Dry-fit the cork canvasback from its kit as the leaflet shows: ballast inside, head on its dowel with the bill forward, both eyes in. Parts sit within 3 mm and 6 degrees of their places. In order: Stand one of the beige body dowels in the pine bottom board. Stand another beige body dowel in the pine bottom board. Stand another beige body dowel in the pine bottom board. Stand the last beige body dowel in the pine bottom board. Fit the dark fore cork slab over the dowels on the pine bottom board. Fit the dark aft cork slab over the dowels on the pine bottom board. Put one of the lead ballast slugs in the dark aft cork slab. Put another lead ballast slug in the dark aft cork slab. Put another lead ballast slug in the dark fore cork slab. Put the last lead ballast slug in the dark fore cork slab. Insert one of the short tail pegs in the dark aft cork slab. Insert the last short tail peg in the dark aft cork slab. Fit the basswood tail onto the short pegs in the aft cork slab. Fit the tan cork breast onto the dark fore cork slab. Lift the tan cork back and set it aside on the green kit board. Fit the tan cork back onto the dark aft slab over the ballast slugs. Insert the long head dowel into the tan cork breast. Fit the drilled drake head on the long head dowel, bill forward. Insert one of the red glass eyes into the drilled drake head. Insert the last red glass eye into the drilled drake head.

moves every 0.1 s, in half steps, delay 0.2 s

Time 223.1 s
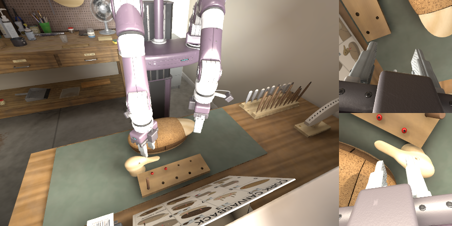C541 R485630336507600495442500419034e469519383 L533612359500600500517500599059e535512414

R506494451496538497500
R506496451496538497500
R506496451496538497500
R506496451495536498500
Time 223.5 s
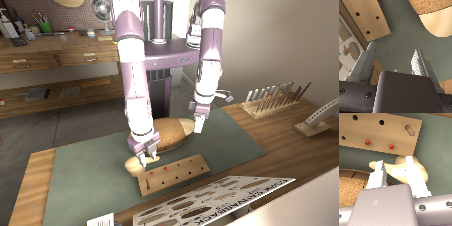C541 R486629325507599492421500438034e470524379 L533612359500600500517500599059e535512414

R506494451495536498500
R505494463496528497500
R503496485497514499500
hold
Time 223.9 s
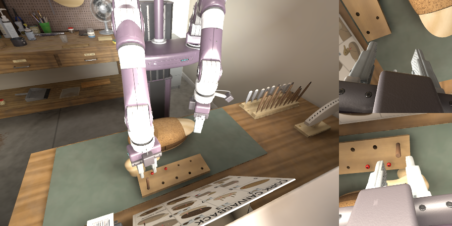C541 R487629315506599488408501460034e470529376 L533612359500600500517500599059e535512414

hold
hold
R501498502
R501500502
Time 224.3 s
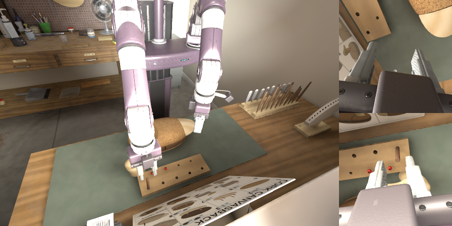C541 R487628315506599487408500461034e470530376 L533612359500600500517500599059e535512414

R498518501
R497536499
R497546499500502500500
R498544501
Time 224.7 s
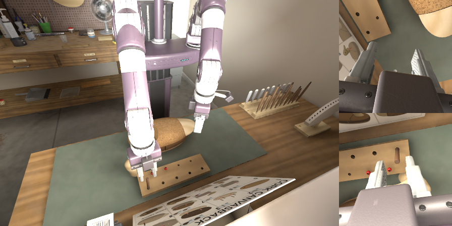C541 R486633314505599487408500461034e470533375 L533612359500600500517500599059e535512414

R500540504
R502532504
R502520504
hold
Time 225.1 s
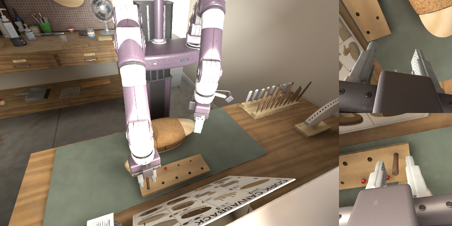C541 R486642314505599488407500462034e470541374 L533612359500600500517500599059e535512414

hold
R500496504500500500466
hold
hold
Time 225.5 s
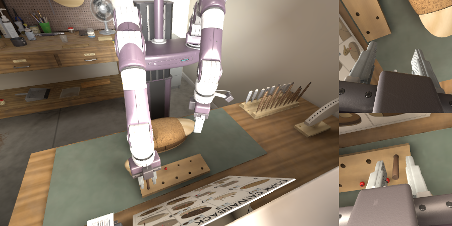C541 R486643314505599487407500462034e470542374 L533612359500600500517500599059e535512414

R501498502
hold
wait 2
R500480504
R499460507
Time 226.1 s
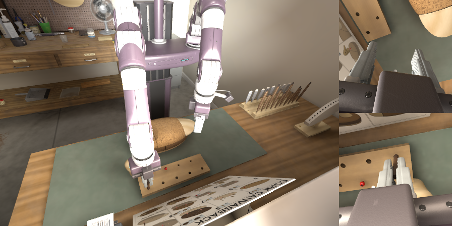C541 R486643314505599488407500462009e470542374 L533612359500600500517500599059e535512414

R496444522498502501500
R492440543500504500500
R486436562500508500500 L500498504
R483436578503510501500
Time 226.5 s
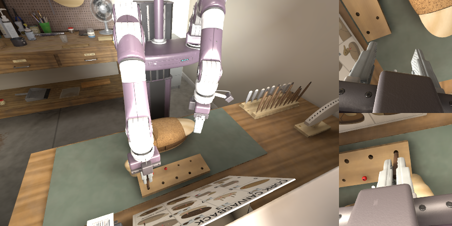C541 R486636315505599487407500463009e470534376 L533612359500600500517500599059e535512414

R480440586503510501500
R481446590503512501500
R478458594503512501500
R476470599503514501500
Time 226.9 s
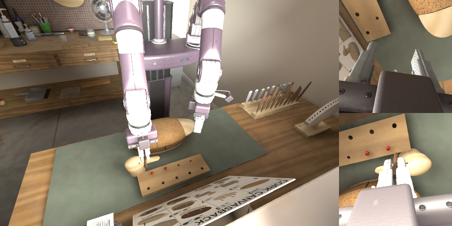C541 R481622332505599485405500470009e468511387 L533612359500600500517500599059e535512414

R477482604503514501500
R477488604503514501500
R476490599503512501500
R478492589500512500500
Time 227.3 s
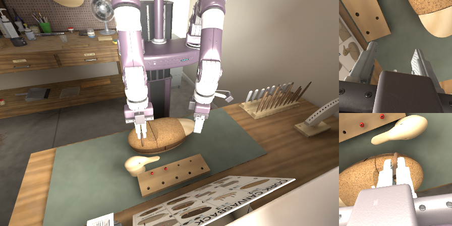C541 R476617353503599485402500479009e466499399 L533612359500600500517500599059e535512414

R485506565500508500500
R493520538503504501500
R498518517
hold
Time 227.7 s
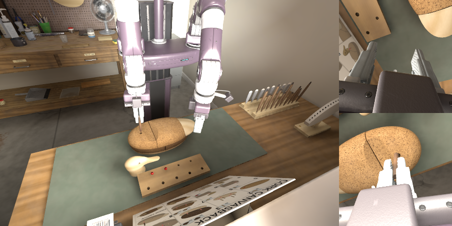C541 R472617368502599485401500486009e464497404 L533612359500600500517500599059e535512414

hold
hold
R498508505
R497516504
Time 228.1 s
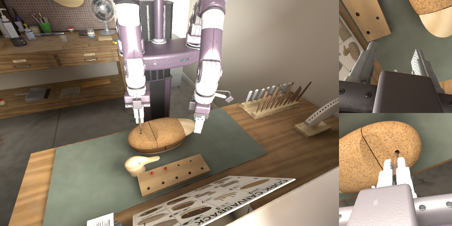C541 R472619369502599486401500486009e465497404 L533612359500600500517500599059e535512414

R498518501
R500516500
R501516502
R502518504
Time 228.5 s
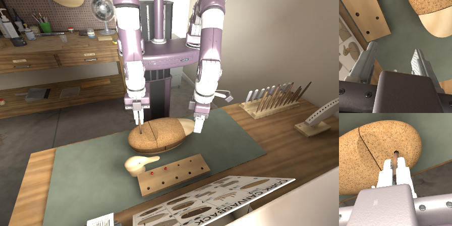C541 R472622369502599486401500486009e465500402 L533612359500600500517500599059e535512414

R502522504
R502526504
R501524502
R501518502
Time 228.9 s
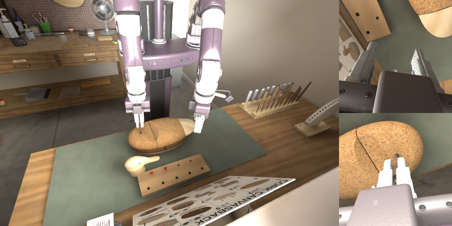C541 R472627369502599486401500486009e465505400 L533612359500600500517500599059e535512414

R502514504
R502510504
R499506503
hold
